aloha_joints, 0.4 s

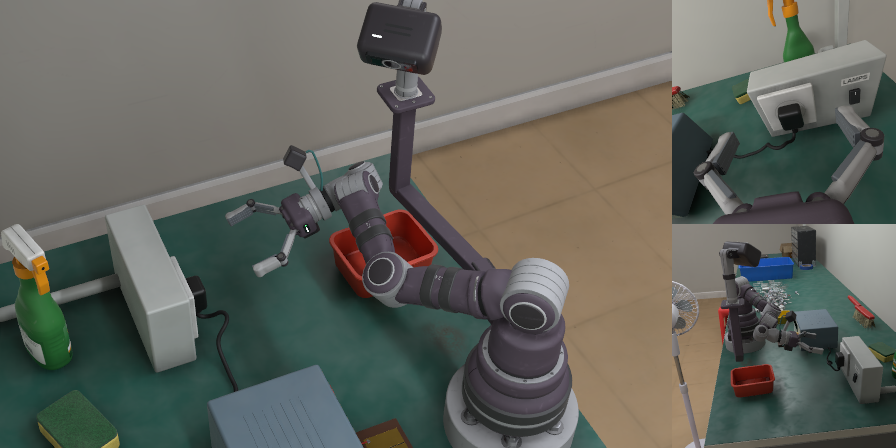R joints 45 113 -116 70 -44 -115 -128, 250 -315 137, 96 0 -29, 0 -100 0, 92. Camera 570 687 1209, -30 -65 -70, -91 41 1
[0.779, 1.975, -2.030, 1.214, -0.776, -2.014, -2.226, 1.00]

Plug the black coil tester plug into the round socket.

done
